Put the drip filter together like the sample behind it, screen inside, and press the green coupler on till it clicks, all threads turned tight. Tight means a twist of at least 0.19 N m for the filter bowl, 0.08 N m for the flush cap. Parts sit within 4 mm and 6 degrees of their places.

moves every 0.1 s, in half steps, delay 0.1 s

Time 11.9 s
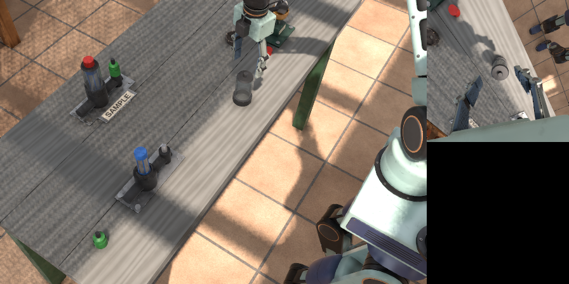C555 R535731481500600500565500424080e603616448

hold
R496506494
R494516489500500500495e495510507
R494534489
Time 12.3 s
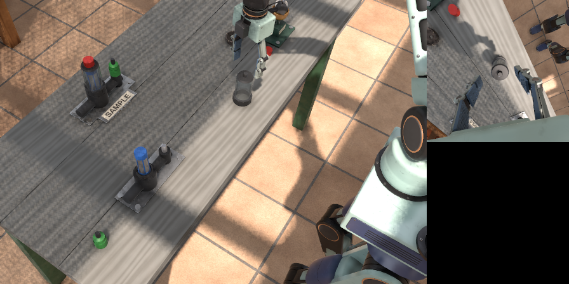C555 R534732480500600500565500424080e602615448

R497546492500500500491
R498552495
R499552497500500500497
R500540500
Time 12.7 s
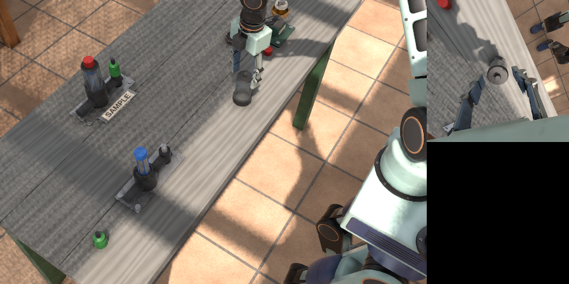C555 R534742478500600500565500424067e600620451

R500526500
R500512500
hold
hold
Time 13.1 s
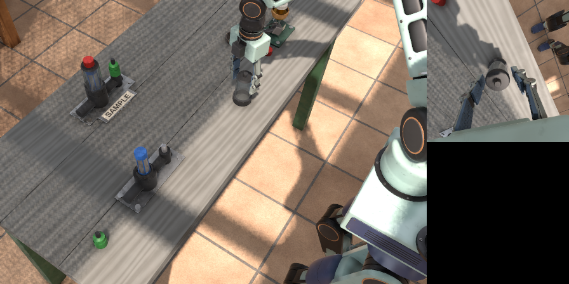C555 R534747478500600500565500424066e598623453

R500500500500500500478
hold
hold
hold
hold
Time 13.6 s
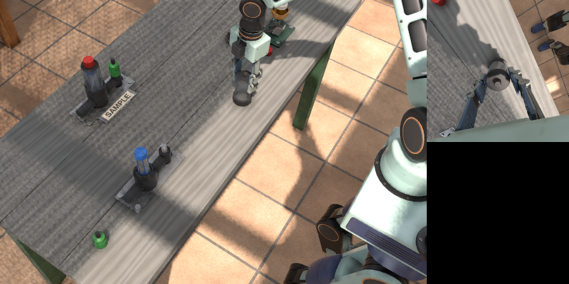C555 R534747478500600500565500424049e598623453

hold
R500500500500500500495
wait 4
R498484499500498500500
R495464496500494500500
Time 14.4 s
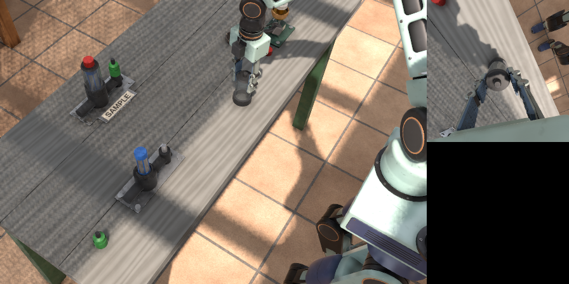C555 R534747478500600500565500424048e598623453

R478444475500476500500
R458432451500454500500
R440434433499434497500e487484486
R431438422499422497500e478494490
